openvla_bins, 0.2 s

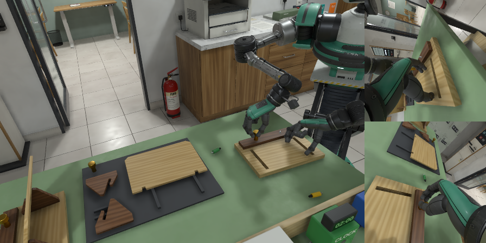R 281 45 961, 8 83 54, -100 6 6, 5, tips 22 39 123, 24 59 125, 7 60 126, -10 40 65, -21 39 59. L 434 90 944, -45 85 25, 53 49 -70, 69, tips 13 -5 124, 22 -91 125, 7 -89 125, -10 -40 65, -21 -39 59. Base. Camera 665, -8 -83 -55

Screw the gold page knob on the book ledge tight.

126 127 126 127 129 130 41 125 126 128 128 128 128 128 128 128 128 128 128 128 128 128 128 123 126 130 127 130 181 128 128 128 128 128 128 128 128 128 128 128 128 128 128 128 128 128 128
